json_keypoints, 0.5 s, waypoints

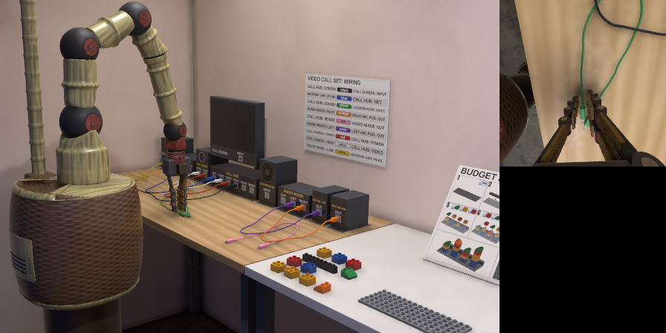R 420 46 831, 0 -2 -100, 99 -10 1, 17. Base. Camera -852 -1718 1451, 66 72 -21, 74 -68 0
{"arm": {"points": [419.4, 48.3, 950.7, 401.7, 47.8, 830.6, 438.1, 44.1, 830.8]}, "base": [0.0, 0.0, 0.000]}

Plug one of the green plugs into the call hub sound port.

{"arm": {"points": [418.0, 47.5, 939.4, 409.0, 46.9, 819.3, 428.9, 44.9, 819.5]}, "base": [0.0, -0.2, 0.000]}
